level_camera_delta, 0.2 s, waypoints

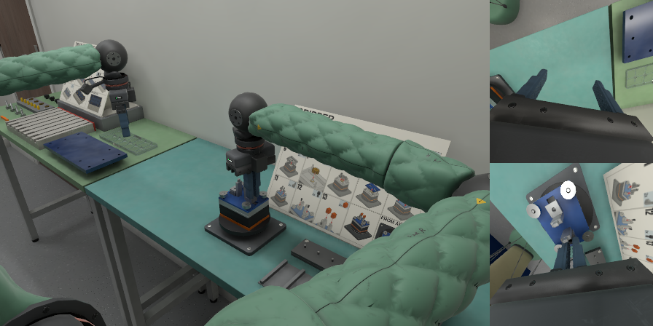R -7 507 820, 0 100 0, 83 0 55, 7. L -378 423 1087, 0 100 0, -29 0 96, 88. Camera 1487, -2 46 89, 100 5 0

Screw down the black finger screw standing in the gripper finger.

R498500500500541500510 L500500500
